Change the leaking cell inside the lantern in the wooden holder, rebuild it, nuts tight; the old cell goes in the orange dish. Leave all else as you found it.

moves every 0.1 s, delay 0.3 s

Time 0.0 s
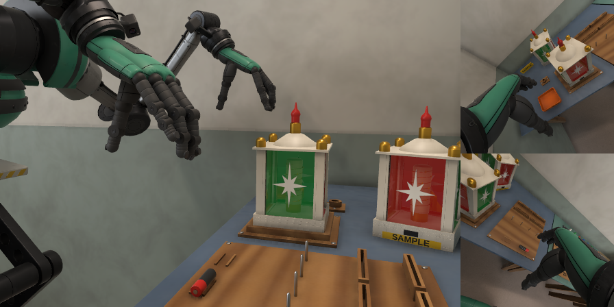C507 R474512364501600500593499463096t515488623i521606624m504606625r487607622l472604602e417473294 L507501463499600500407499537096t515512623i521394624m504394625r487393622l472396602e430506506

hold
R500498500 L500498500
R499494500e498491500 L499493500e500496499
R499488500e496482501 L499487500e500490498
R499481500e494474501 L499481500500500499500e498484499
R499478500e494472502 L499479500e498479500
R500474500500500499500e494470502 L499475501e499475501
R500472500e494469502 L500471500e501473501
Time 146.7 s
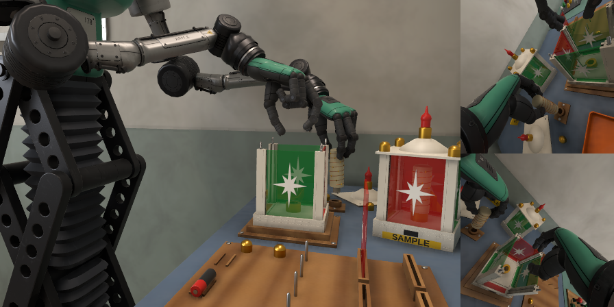C507 R529509416514597479593479468033t515522624i524571625m506571625r490540566l478539559e435481378 L557527450514599491457514589023t515471624i524434626m506433625r490457556l478458551e464480505

hold
L499499499
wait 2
R500500500
hold
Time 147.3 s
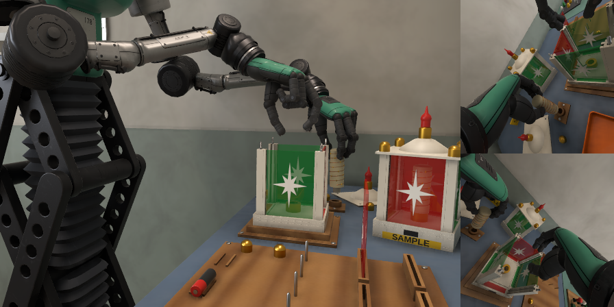C507 R529509416514597479593479468033t515522624i524571625m506571625r490540566l478539559e435481378 L557527450514599491456514589023t515471624i524434626m506433625r490457556l478458551e464480505

R500500500 L500500501499500500500
L498502502
L496504502498500500500
L496504503
L497503503498500500500
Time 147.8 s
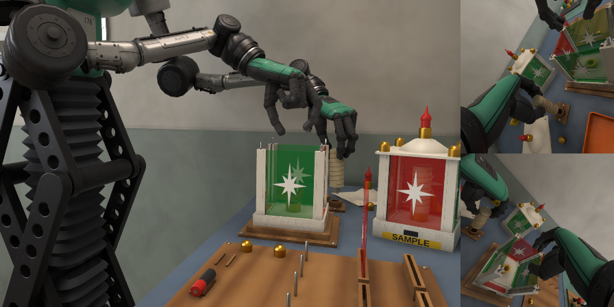C507 R529510416514597479593479468033t515522624i524571625m506571625r490540566l478539559e435481378 L557527450514599491456515589023t515471624i524434626m506433625r490457556l478458551e464480505

L499504502
L501505500
L502505498
L502504498
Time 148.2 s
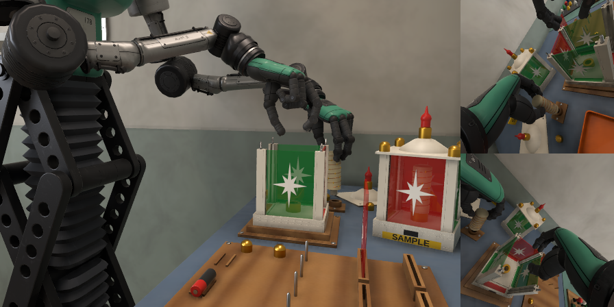C507 R529510416514597479593479468033t515522624i524571625m506571625r490540566l478539559e435481378 L555529451514598488456517588023t515471624i524434626m506433625r490457556l478458551e463481506

L502503499
L502503499
L501504500
L500505500
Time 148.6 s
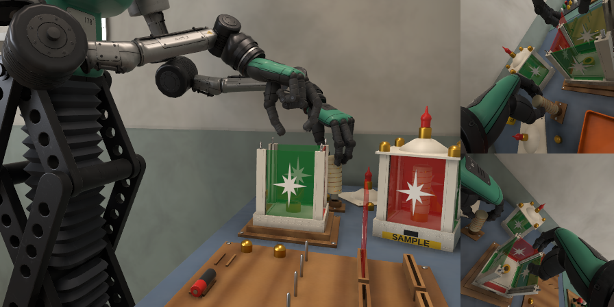C507 R529510416514597479593479468033t515522624i524571625m506571625r490540566l478539559e435481378 L556531450514598488456517588023t515471624i524434626m506433625r490457556l478458551e463481505

L500504500
L500505500
L500505500
L499506500
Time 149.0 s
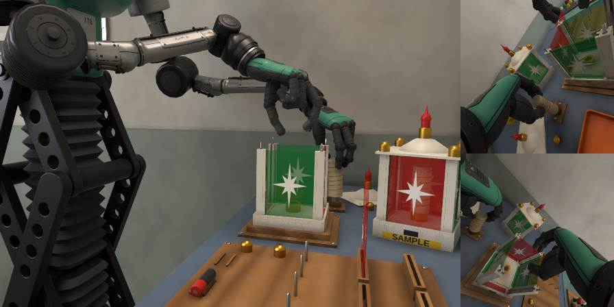C507 R529510416514597479593479468033t515522624i524571625m506571625r490540566l478539559e435481378 L556533450514598488456517588023t515471624i524434626m506433625r490457556l478458551e464481505

L499505500
L500504500
L500500500
hold
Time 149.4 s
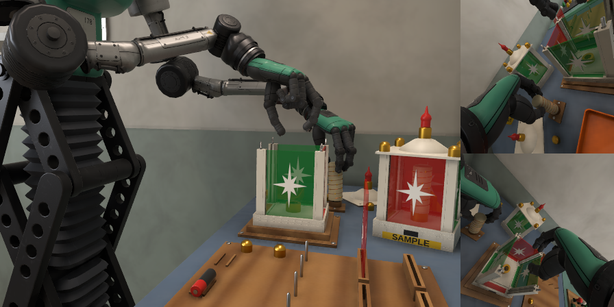C507 R529510416514597479593479468033t515522624i524571625m506571625r490540566l478539559e435481378 L556535450514598488456517588023t515471624i524434626m506433624r490457556l478458551e464481504

hold
hold
hold
Lt502487497i499508497m500506498
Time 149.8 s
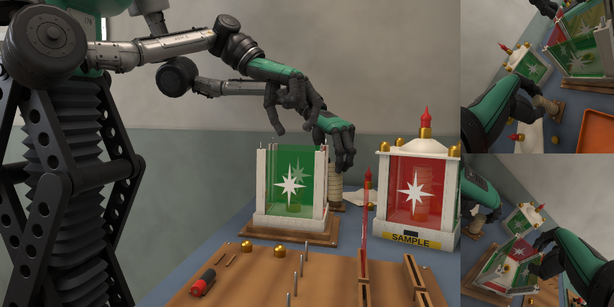C507 R529510416514597479593479468033t515522624i524571625m506571625r490540566l478539559e435481378 L557535450514598488456517588023t515471624i524434626m506433624r490457556l478458551e464481504

R500500500 Lt501489498i499507498m500504499
R500503500 Lt501496499i500502499m500502499
R499508500 Lt500500499i500499501m500499500
R499519499 L500500500t500501500i500498501m500499500
R499530499 Lt500501500i500498500m500498500
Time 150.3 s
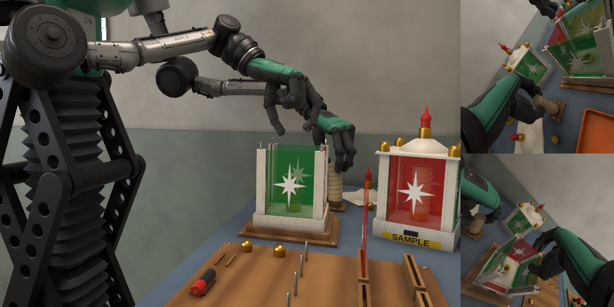C507 R529510416514597479593479468033t515522624i524571625m506571625r490540566l478539559e435481378 L556535450514598488456517588023t515472624i524434625m506433625r490457556l478458551e464481504

R499539500 Lt500502500i500498500m500498500
R499543500500499500500 L500499500t500506500i500495500m500495500r500500501l500500501
R499545501 L500494500t500508500i500492500m500492501r500501503l500501504
R499545501e501500503 L500486500m500495500r500503505l500501503
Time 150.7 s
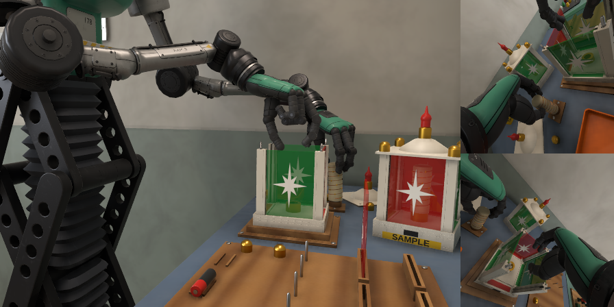C507 R528519416514597479593480468033t515522624i524571625m506571625r490540566l478539559e433482378 L556535450514598488456517588027t514474624i524431626m506431625r490457556l478458551e464481504

R499537501e506498500 L500475500i499497499r500502506l501502505
R500527500e510496496 L499467501t501502500r500501504l500501503
R501517499e510496496 L496462503500497501500l500500503
R501512499e508496497 L493460507501493502500r500500502l500500502
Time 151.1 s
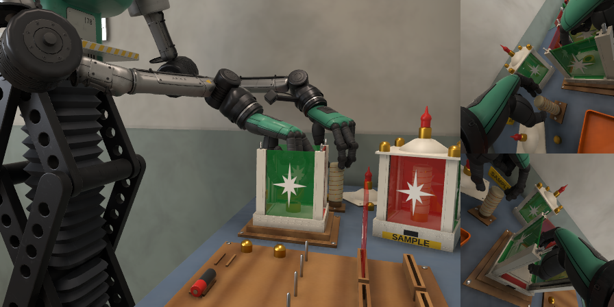C507 R528537416514597479593479469033t515522624i524571625m506571625r490540566l478539559e432483380 L556531450514598488456517588042t514481624i524424626m506424625r490460560l478459554e464481505

R501509500e506497498 L484460516502484505500r500500502
R500506500t500502500i500499500m500499500e506498498 L476461525503475507500r500500502
Rt501504500i500496500m500496500e504499498 L471464531504470509500r500500502l501500501
R499503499 L471466532504469509500
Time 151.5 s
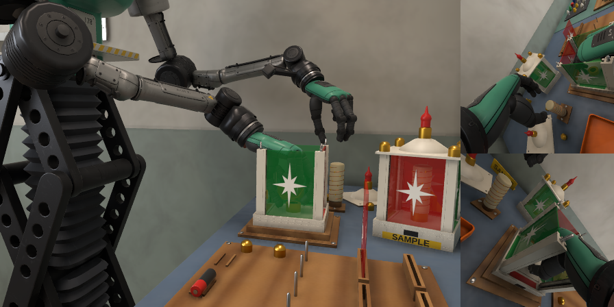C507 R529544416514597479593479469033t515522624i524571625m506571625r490540566l478539559e436481378 L555516452513599490450515585043t515482624i523424625m506424625r490460563l478460558e462480508

Rt502504500i500496500m500496500 L477473526504474508500
Ri500501500m500501500 L484482518503481506500l500501501
Rt501503500i500501500m500501500 L492491510502490504500
hold
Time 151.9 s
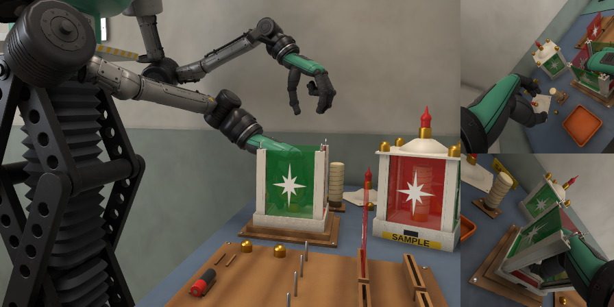C507 R529545416515597479593479469027t514526624i524568625m506568625r490540566l478539559e438480378 L543501465504600499419504559043t515482624i523424625m506424625r490460566l479460559e452481513

R500502499t501502501
Rt501502501
Rt501503500
Rt501501500i500499500m500499500
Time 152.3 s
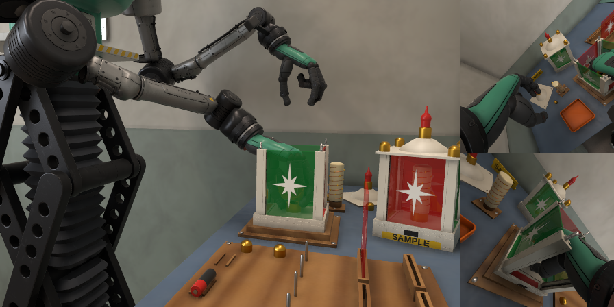C507 R529545416515597479593479469025t514529624i524568625m506569625r490540566l478539559e438480378 L540498469500600501412499548043t515482624i523424625m506424625r490460566l479461560e449481513

Rt502506498i499496499m500496499r500500498l500501499
Rt502512497i499494499m500494498r500500497l501500497
Rt502513496i499494499m500494498l501501497
Rm500494498r500500497 L501500499
Ri499494498r500500497l501501498
Rr500500497l500500498
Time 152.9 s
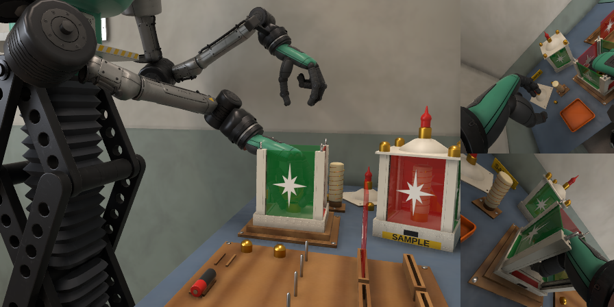C507 R529545416514597479593480469022t514530624i523567625m506567625r490540565l478539558e438480378 L540498469500600501413499548043t515482624i523424625m506424625r490460566l479461560e449481513

Rr500500497l500500498
Rr500500497l500500498
Li500499501
Rr500501497l500501498 Lt500506501i499492502m499508497
Lt500517501i496482501m499521483
Lt500525500i495476499m499530464
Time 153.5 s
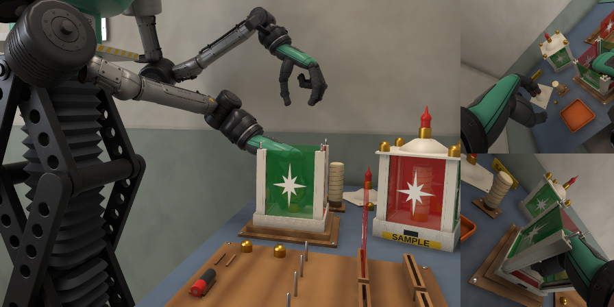C507 R529545416515597479593479469021t514531624i523566625m506567625r490540559l479540554e438480378 L540498469500600501413499549043t515482624i523424625m506424625r490460566l479461560e449481512

Rr500501499l500501499 Lt500523498i494479497m501523459
Li495489497m501510469
Lt500506498m501502488
Rr499502499 Lm500500495
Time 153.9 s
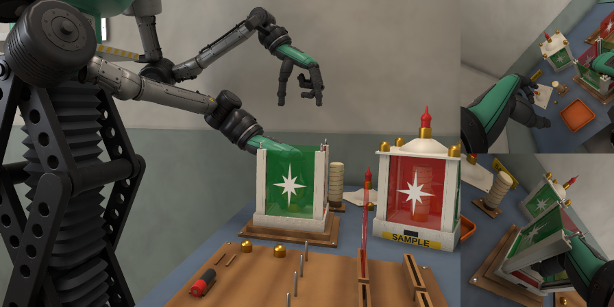C507 R529545416515597479593479469021t514531624i523566625m506567625r490541557l478541552e438480378 L540498469500600501413499549061t515503625i519401626m505452597r490460566l479461560e449481512

Lm500500497
hold
R500500499
R500499499
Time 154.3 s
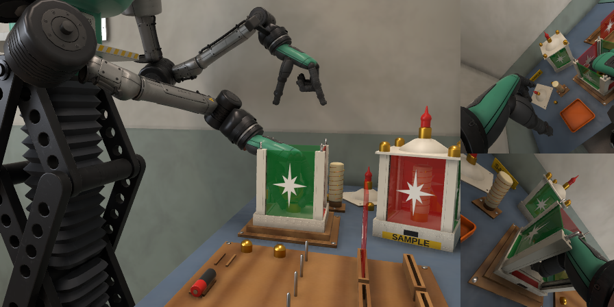C507 R529545416515597479593479469021t514531624i523566625m506567625r490543556l478542551e438480378 L540498469500600501413499549070t515512623i515397625m506457576r490460566l479461560e449481512

R500497499t501510497i500495499
R500493499t501508498i500497500m500496499 L500500500
R500483499
R500471500
R500460501i499495499
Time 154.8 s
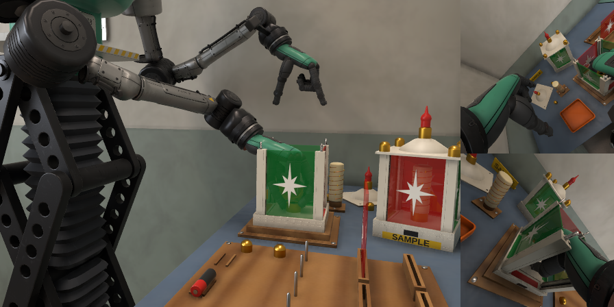C507 R529545416514597479593479469021t514531624i524566625m506567625r490543556l478542551e437480377 L540498469500600501413499549070t515512623i515397625m506457574r490460566l479461560e449481512

R501454500t501510497m499495498 L500500500
R501452499t501512497i499494498m499494498e505497492
R500452500e507496493
R500452500m500494498
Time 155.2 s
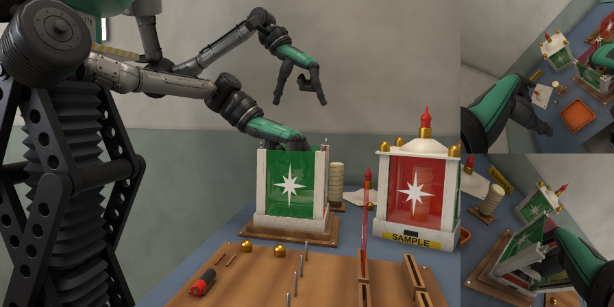C507 R529534416515597479593479469021t515531624i524567625m506567625r490543556l478542551e437481375 L540498469500600501413499549070t515512623i515397625m506457574r490460566l479461560e449481513

R500452498
R496456487
R492463472 Lt500494502i500502501
R486479454e485500464 L497501491501499500500t500492502i500503501
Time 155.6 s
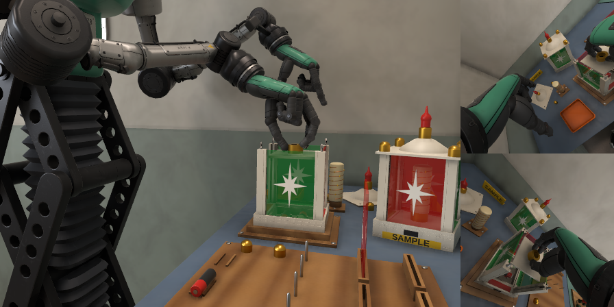C507 R529515416515597479593479469021t514531624i524566625m506567625r490543556l478542551e439479372 L540498469500600501413499549071t515512623i515397624m506457574r490460566l479461560e449481513

R482494443e475500454 L493504480503497501500t500488503i500507502m500500499r500500499l500499499
R480506437e466498451 L488508463506493501500t500499500i500501500m500499500r500500501l500499500
R480511437e462494453 L484511448508490502500t500496501i500504501r500500499l500500499
R480522443e461491458 L482512441508491501500t500504499i500497499m500500501r500500501l500500501
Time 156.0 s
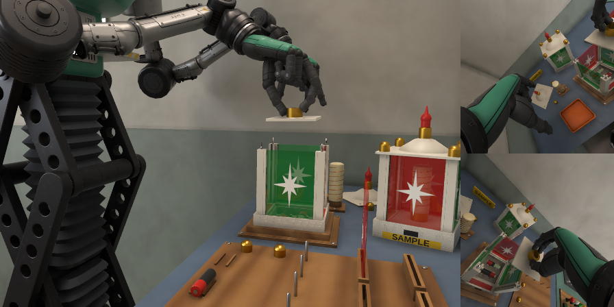C507 R525500406515597479593479469021t514531624i524566625m506567625r490543556l478542551e437479364 L540498468500600502412499548065t515508624i515398625m506457574r490460566l479461560e449481512

R481535450e461490465 L481512441506493501500i500499499
R483547458e465490474 L482511447504495501500i500498499e511504476
R484551463t500511497i500495499m500495499e470491481 L483508452502497501500i500499500e515500484
R487551471t499509498i500496499m500496499e477494489 L484508457501498500500e516498489
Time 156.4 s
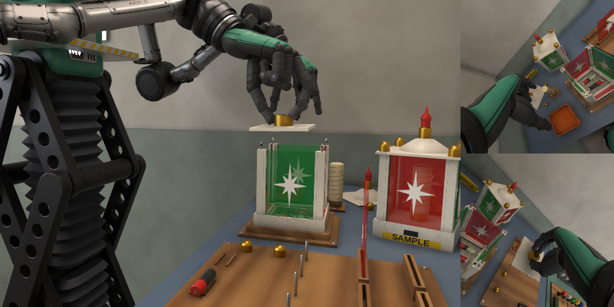C507 R517504381515597479593479469021t514531624i524566625m506567625r490543556l478542551e421477345 L534503450497599511408493538059t515503625i515402626m506456574r490460565l478461559e451484502

R489548478t500510497i499495499m500495498e485497495 L483508458e514499487
R493541486t501512497m500494498 L486506465500500500500e514498491
R496534493i499494499 L490504475e511498492
R499530498t501513496m500493498 L495502487
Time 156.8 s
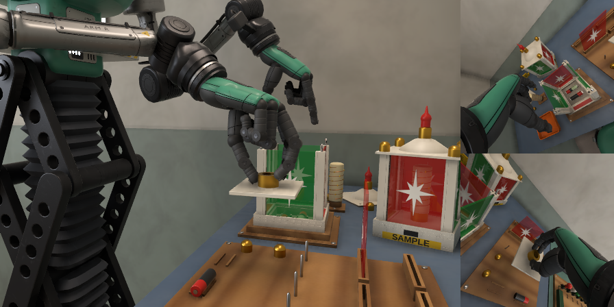C507 R510524366514597479593480469021t514531624i524566625m506567625r490543556l478542551e409473337 L526506430496599515406491532064t515507624i515399625m506456574r490460566l478461560e456485493

R500528501
R500523501
R500516501
R499509500
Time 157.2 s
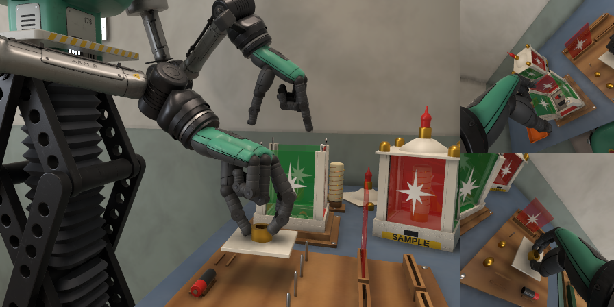C507 R508539362514597479593479469021t514531624i524566625m506567625r490543556l478542551e407474338 L521508419496599516406491532063t515507624i515400625m506456574r490460566l478461560e460485490

hold
hold
hold
hold
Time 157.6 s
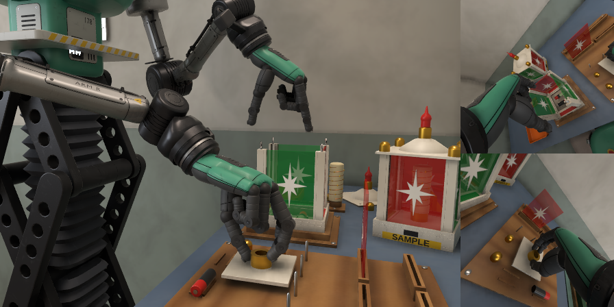C507 R508547362515597479593479469020t514531624i524566625m506567625r490543556l478542551e407476341 L521508419496599516406491532063t515507624i515400625m506456574r490460566l478461560e460485490

hold
L499500501
hold
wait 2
R500500500
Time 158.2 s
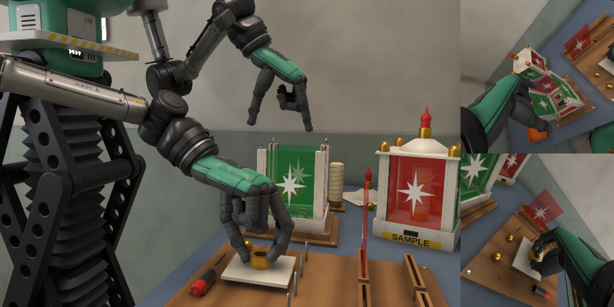C507 R508547362515597479593479469020t514531624i524566625m506567625r490543556l478542551e407476341 L521508419496599516406491532063t515507624i515400625m506457574r490460566l478461560e460485490

R500502500
R500504500
R500506500
R500506500
R500505501
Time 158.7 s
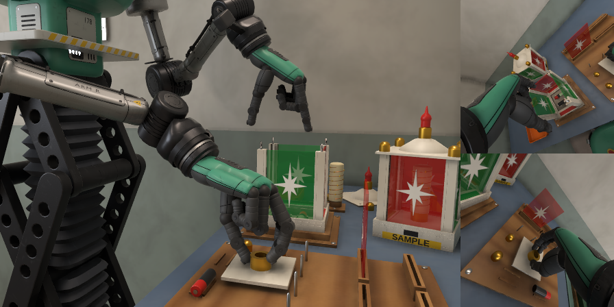C507 R508548362515597479593479469020t514531624i524566625m506567625r490543556l478542551e407476341 L521509419496599516406491532063t515507624i515400625m506456574r490460566l478461560e460485490

R500500500t502512496i499493498
hold
hold
hold
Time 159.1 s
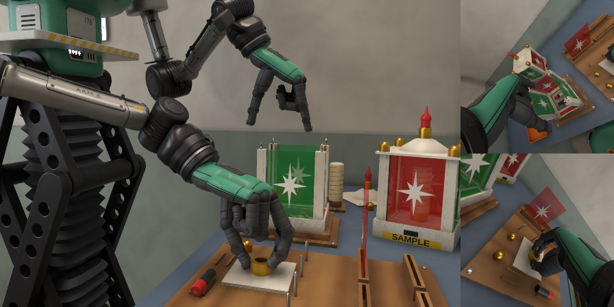C507 R508549362515597479593479469020t513531624i524566625m506567625r490543556l478542551e408477342 L521508419496599516406491532063t515507624i515400625m506456574r490460566l478461560e460485490

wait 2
Rt502512497i499495499m500494498
R500500500t501506499i500497499m500497499
Rt500499500i500500499m499500500
Ri500501500m500501500
Rt500498500i500502500m500502500
Rt500498500i500502500m500502500
R500499500t500496500i500503500m500503500 L500500500
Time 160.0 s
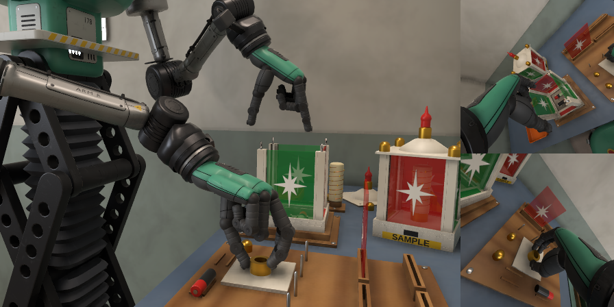C507 R508549362515597479593479469023t514529624i524567625m506568625r490543556l478542551e408477342 L521508419496599516406491532063t515507624i515400625m506456574r490460566l478461560e460485490

R500493500t501492500i500505500m500505500r500499502l500500502 L501503500
R500484500t501492500m500503500r500498506l501498505 L502507499501500501500
R501472500t501495500r500499504l500499503 L504515499
R502463501501498501500r501497504l501498505 L504522498501500501500
R505457503501489503500r500498504 L503532499
R508455507502480505500 L501537499
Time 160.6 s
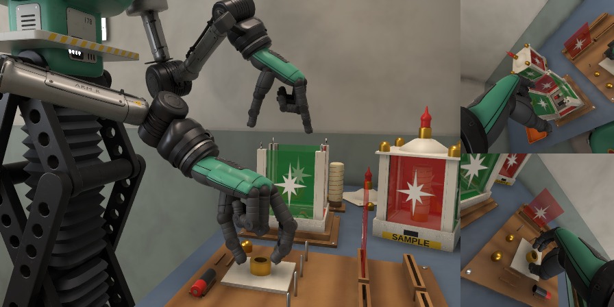C507 R508546362515597479593479469035t514522624i524572625m506573625r490542558l478541553e407476341 L521510419495599516406490532063t515507624i515400625m506456574r490460566l478461560e460485490

R511459510503472507500r500500502l500500502e515470466 L500541500
R513465512504467508500r500501502 L500541500
R514469512504464509500 L500541500
R515471513504463509500 L500539500
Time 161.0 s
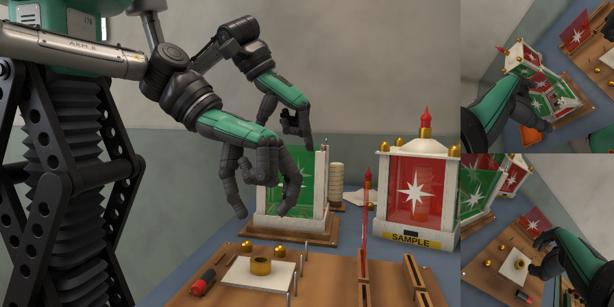C507 R510530364514597482597483482038t514520624i524573625m506573625r490539564l479539558e407471333 L523522418494598517406489532063t515507624i515400625m506457574r490460566l478461560e459485490

R515471513504464509500 L500531500
R515471512505466508500 L500521500e505499503
R512476510504472506500 L500510500e507499505
R509483508503480505500
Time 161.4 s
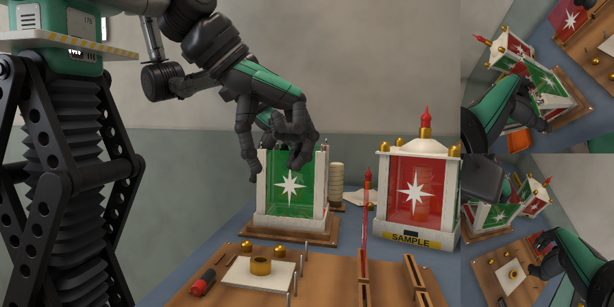C507 R515517369507599492596495528038t515520624i524573625m506573625r490540566l478539559e417458322 L522538418494598517406488532063t515507624i515400625m506457574r490460566l478461560e456485490

R505491505502490503500
R502496501501496501500
hold
hold
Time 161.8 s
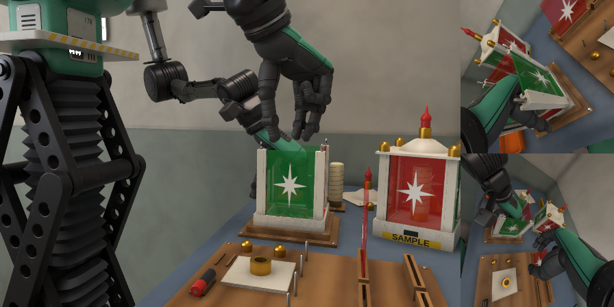C507 R519508373500600498578501563038t515520624i524573625m506573625r490540566l478539559e428451320 L523544419494598517406489532063t515507624i515400625m506457574r490460566l478461560e458485491

R500500500
hold
Rt500499501i499502501
Rt500493502i498510502m500491495
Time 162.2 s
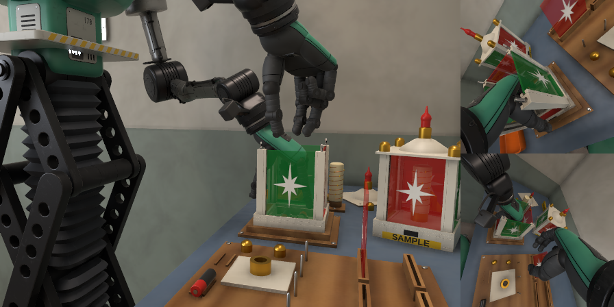C507 R520507374499600499575501566038t515520624i524573625m506573625r490540566l478539559e429451320 L522544419494598517406489532063t515507624i515400625m506457574r490460566l478461560e458485491

Rt500481502i495521502m499475477
Rt501473499i495527498m500474462
Rt501476497i494522496m501483459
Ri495512497m501494476
Rm500499488
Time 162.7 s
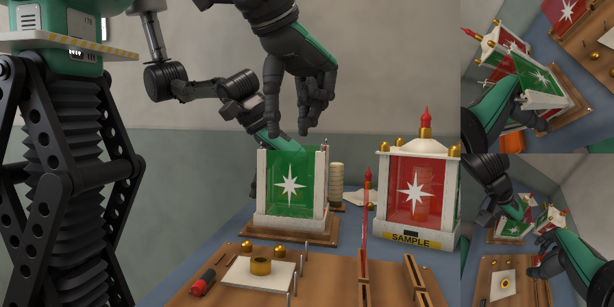C507 R520507374499600499575501566049t514507626i521589628m504554610r490540566l478539559e429451320 L522544419494598517406489532063t515507624i515400625m506457574r490460566l478461560e458485491

Rm500500495
hold
Rt500507501i500497501
R502499502500498500500t500513501i500492501
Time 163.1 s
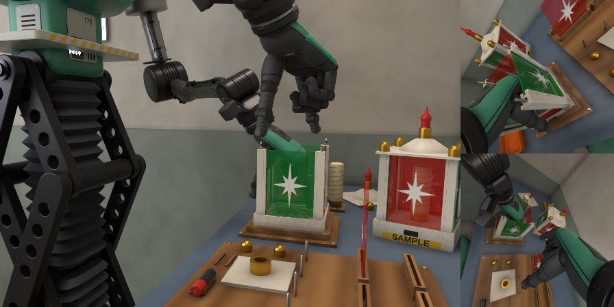C507 R520507374499600499575501566071t515489623i515605624m506543577r490540566l478539559e429451320 L522544419494598517406489532063t515507624i515400625m506457574r490460566l478461560e458485491

R504498504500496500500t500516501i500488501
R507497506500493500500t500513500i500490500
R509496507500490500500t500513500
R510495508500489500500t500514500i500494499
R510495509500489500500t500514500i500490499
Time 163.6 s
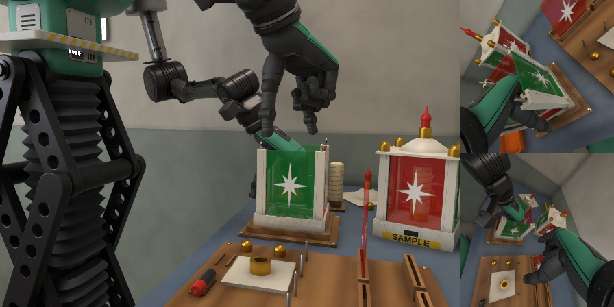C507 R521507374499600499574502568054t515500624i515595627m506544574r490540566l478539559e430451320 L522544418494598517406489532063t515507624i515400625m506457574r490460566l478461560e458485491

R511495509500488500500t500511500i500489500
R511495510500488500500t500509500i500488500
R511495511500488500500t500508500i500488500
R511497513501489500500t500508500i500488500
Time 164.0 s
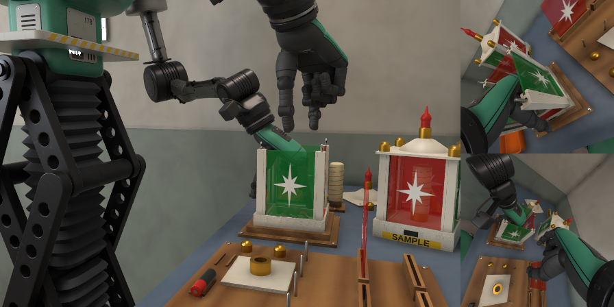C507 R525505377499600499563502578032t515517624i515585625m506544574r490540566l478539559e436451323 L522544418494598517406489532063t515507624i515400625m506457574r490460566l478461560e458485491

R512498515501490500500t500509500i500488500
R511499517500492500500t500508500i501488500
R510501519500494500500t500503499i500496499
R508503519t499500500i500498500
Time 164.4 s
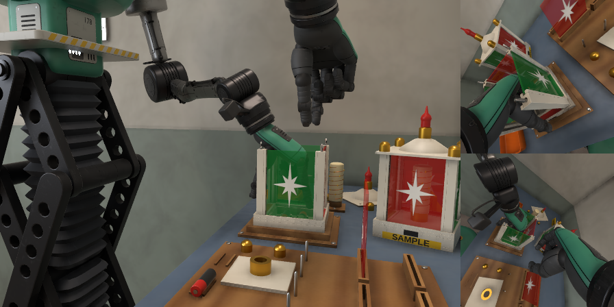C507 R529503382499600499549501587014t515527624i515570625m506544574r490540566l478539559e444451328 L522544418494598517406489532063t515507624i515400625m506457574r490460566l478461560e458485491

R507505519500499500500t500501500i500498500
R506505518t500506498i501492498m500500498r500500499l501500499
R505505516t500502500i500497500m501500500r500500501l501500500
R504505513500500499500t500504499i500497499m500500499r500501500
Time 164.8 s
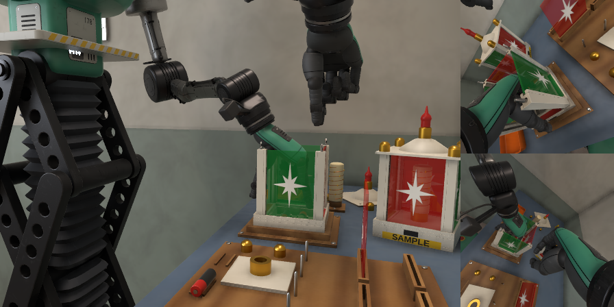C507 R533504389498600500541501591004t515534624i516561625m506544575r490540566l478539559e450452334 L523544419494598517406489532063t515507624i515400625m506457574r490460566l478461560e458485491

R503506509t500498501i500503501m500500501r500500501
R502506506t500501500i500498500
R501505505t501506498i501493498m500500498r500500498l500500498
R501505504t500499501i500501501m500499500r499500500l500499500
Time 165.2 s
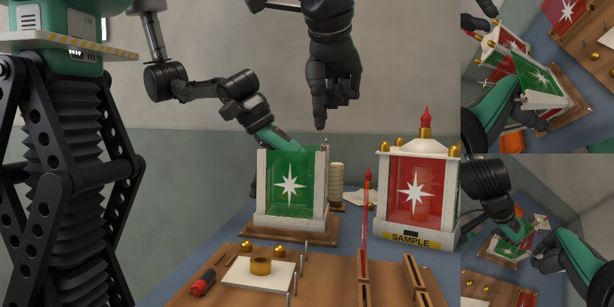C507 R536506396498600499541501591000t515537624i516556625m506544574r490540566l479539559e454453339 L522544419494598517406489532063t515507624i515400625m506457574r490460566l478461560e458485491

R501506504m500500501r500500501l500500501
R501506504i499505501r500500501
R500505503
R500503502
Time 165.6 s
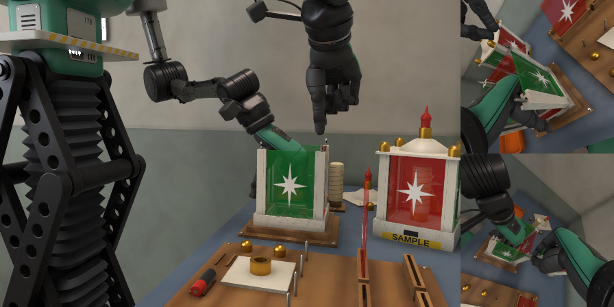C507 R537508398499600499541501591000t516539623i517553624m506544573r490540565l479539558e455454341 L522544418494598517406489532063t515507624i515400625m506457574r490460566l478461560e458485491

hold
hold
R500500500
hold
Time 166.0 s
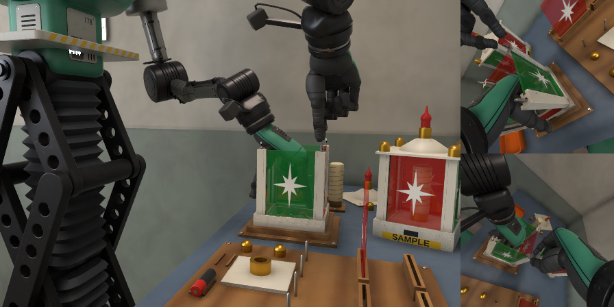C507 R537511399499600499541501591000t515536625i516558625m506544575r490540566l479539560e455455342 L523544419494598517406489532063t515507624i515400625m506457574r490460566l478461560e458485491

L500500500
R502502501499499500500 L500504500
R503504501 L501507501500501501500
R502506501 L501510501
R500507500 L501510501
R500508500 L499510500
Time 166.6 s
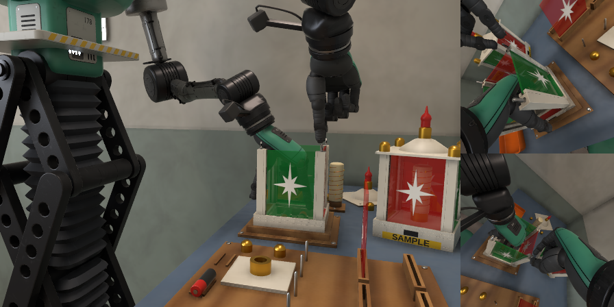C507 R537511399499600499540502592000t515536625i516558625m506544575r490540566l479539560e455455342 L522545419494598517406489532063t515507624i515400625m506457574r490460566l478461560e458485491

R500507500 L499509500
R500506500 L500507499
R500505500 L500504500t500497500i500501500
R500504500 L500502500t500495500i500503500
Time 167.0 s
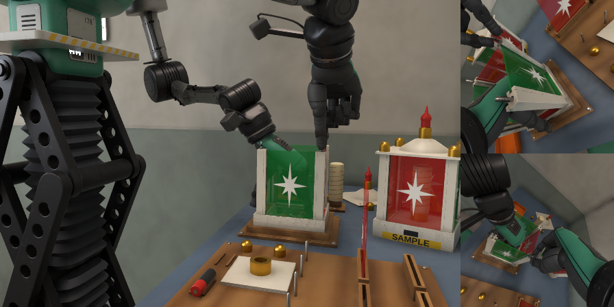C507 R538514399499600499540502592000t515536625i516558625m506544575r490540566l479539560e456455344 L523549419493598517406488533063t515507624i515400625m506457574r490460566l478461560e458485490

R499505499 Lt500495500i500503500
R499506499 Li500503501l501500499
R499507499i500503501 Lt500487502i500515503m500500498r500500498l501500498
Ri499504502 Lt501473501i501530502m500500497r500500497l501500497
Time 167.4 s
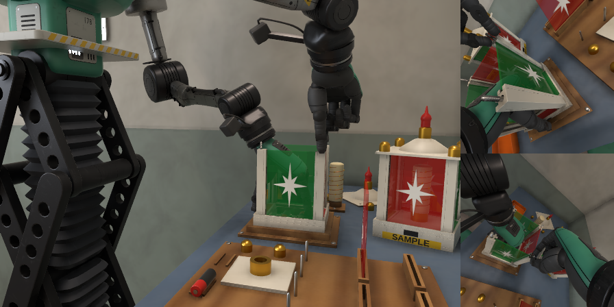C507 R538515400499600499540501592000t515536625i516556625m506544575r490540566l479539560e456456345 L523551419494598517406488533059t515503625i515401625m506457574r490460566l478461560e458485490

Lt501462498i502541499m500500497
Ri499506502 Lt502462497i503540499m500500497r500500497l500500497
Lt502462496i503540498m500500497r500500497
Ri499507502 L500500501500500499500m500500497r500500497l500500498
